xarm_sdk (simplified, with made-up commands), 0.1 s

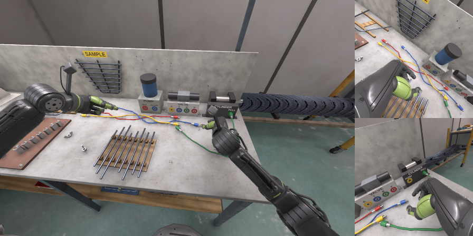R 543 -82 115, 57 51 -65, 67 -74 0, 18, tips 15 24 124, 15 70 125, 6 44 75, -10 40 66, -21 39 59. L 514 331 202, 38 -69 -61, -66 -67 35, 15, tips 15 -26 124, 15 -67 126, 6 -43 74, -10 -40 66, -21 -39 60. Base. Camera 104 13 552, 72 7 -69, 10 -99 0
right.set_servo_cartesian([542.9, -82.4, 114.5, 179.7, -49.7, 42.3])
right.set_gripper_position(160)
right.move_thumb(15.4, 23.6, 123.9)
right.move_index(15.4, 69.8, 125.3)
right.move_middle(5.8, 43.5, 74.6)
right.move_ring(-9.8, 40.1, 66.3)
right.move_little(-21.0, 39.2, 59.3)
left.set_servo_cartesian([514.1, 330.8, 202.3, 150.4, -45.3, -22.6])
left.set_gripper_position(129)
left.move_thumb(14.8, -25.7, 124.3)
left.move_index(15.4, -67.4, 125.5)
left.move_middle(6.2, -43.2, 74.2)
left.move_ring(-9.5, -40.5, 65.8)
left.move_little(-21.0, -38.8, 59.7)
base.move(0.0, 0.0, 0.0)

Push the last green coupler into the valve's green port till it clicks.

right.set_servo_cartesian([542.8, -82.1, 114.5, 179.7, -49.7, 42.3])
right.set_gripper_position(159)
right.move_thumb(15.5, 23.4, 123.9)
right.move_index(15.0, 69.9, 125.0)
right.move_ring(-9.9, 40.2, 66.5)
right.move_little(-21.5, 39.1, 58.9)
left.set_servo_cartesian([513.9, 331.3, 202.1, 150.5, -45.3, -22.6])
left.set_gripper_position(130)
left.move_thumb(14.7, -25.7, 124.3)
left.move_index(15.2, -67.6, 125.4)
left.move_middle(6.1, -43.4, 73.8)
left.move_ring(-9.6, -40.4, 65.0)
left.move_little(-20.8, -38.8, 59.7)
base.move(-3.7, 31.2, 0.0)
